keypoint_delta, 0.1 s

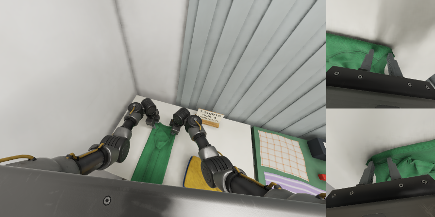R 74 782 383, -13 99 7, -32 2 -95, 34. L -55 782 429, 14 99 -3, 32 -2 95, 35. Base. Head 6 54. Camera 821, 0 81 59, 100 0 0

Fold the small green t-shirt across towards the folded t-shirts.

R501515503498502495498499495 L500515501498501497498499497 B500500500
